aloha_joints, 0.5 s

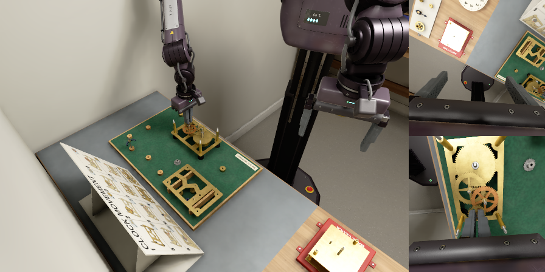R joints 81 89 -118 116 -55 -16 46, 299 -395 100, 1 0 -100, 91 -41 0, 4. L joints 125 11 -120 79 -76 38 154, 540 62 407, 0 0 -100, 0 -100 0, 110. Torso joints 907. Base. Camera 999 -26 811, -64 -28 -71, -38 92 -2
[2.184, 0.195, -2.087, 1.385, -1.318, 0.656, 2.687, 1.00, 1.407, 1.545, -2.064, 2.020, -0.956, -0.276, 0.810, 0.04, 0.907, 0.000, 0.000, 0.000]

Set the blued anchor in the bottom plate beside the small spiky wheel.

[2.184, 0.195, -2.087, 1.385, -1.318, 0.656, 2.687, 1.00, 1.407, 1.544, -2.064, 2.020, -0.957, -0.275, 0.811, 0.20, 0.907, 0.000, 0.000, 0.000]
